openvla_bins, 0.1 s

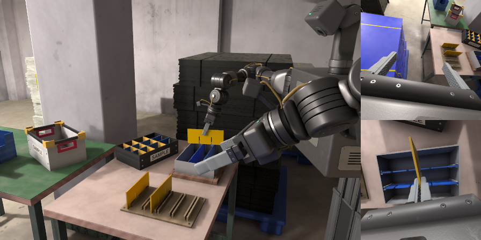R 126 67 1467, -33 88 35, 24 -29 93, 3. L 69 68 541, -72 42 55, 50 -24 83, 110. Camera 681, 0 -96 -30

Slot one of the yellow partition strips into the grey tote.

129 129 133 127 132 129 0 128 128 128 128 128 128 255
